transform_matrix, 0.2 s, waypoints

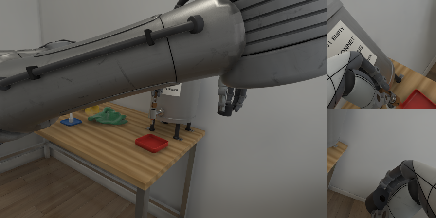R 653 -417 1072, 0 0 -100, 99 -12 0, 36, tips 15 26 134, 25 79 135, 6 78 135, -11 73 132. L 699 -97 1046, 0 1 -100, -96 28 0, 4, tips 17 -40 134, 25 -60 136, 7 -60 136, -11 -54 131. Camera 39 -595 1226, 79 54 -29, 58 -81 10
right matrix: 0.120 0.993 -0.004 0.653 0.993 -0.120 0.000 -0.417 0.000 -0.004 -1.000 1.072; gripper: 0.036; thumb: 0.015 0.026 0.134; index: 0.025 0.079 0.135; middle: 0.006 0.078 0.135; ring: -0.011 0.073 0.132
left matrix: -0.277 -0.961 -0.003 0.699 -0.961 0.277 0.005 -0.097 -0.004 0.004 -1.000 1.046; gripper: 0.004; thumb: 0.017 -0.040 0.134; index: 0.025 -0.060 0.136; middle: 0.007 -0.060 0.136; ring: -0.011 -0.054 0.131

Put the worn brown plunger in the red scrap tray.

right matrix: 0.119 0.993 -0.004 0.653 0.993 -0.119 0.001 -0.417 0.000 -0.004 -1.000 1.072; gripper: 0.021; thumb: 0.013 0.058 0.123; index: 0.023 0.057 0.129; middle: 0.006 0.067 0.132
left matrix: -0.416 -0.909 -0.002 0.676 -0.909 0.416 -0.002 -0.126 0.003 0.001 -1.000 1.043; gripper: 0.000; thumb: 0.018 -0.046 0.133; index: 0.025 -0.058 0.134; middle: 0.006 -0.057 0.134
